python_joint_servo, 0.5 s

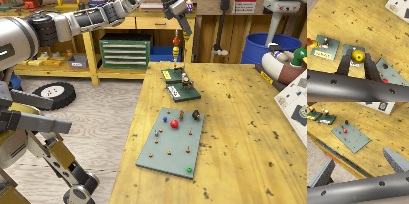R joints 50 44 -18 140 -103 87 9, 379 -102 280, 51 64 -58, 84 -52 16, 110. L joints 86 70 -55 93 -115 102 47, 489 481 282, 41 28 -87, 56 -83 0, 28. Torso joints 380. Base. Camera 654 -317 505, -30 77 -56, 94 35 -1
right.servo_j([0.870, 0.761, -0.322, 2.437, -1.799, 1.526, 0.163])
right.gripper.move(0.110)
left.servo_j([1.493, 1.230, -0.964, 1.624, -2.008, 1.775, 0.817])
left.gripper.move(0.028)
torso.move(0.380)
base.move(0.000, 0.000, 0.000)

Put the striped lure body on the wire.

left.servo_j([1.456, 1.250, -0.970, 1.648, -2.005, 1.737, 0.835])
left.gripper.move(0.022)
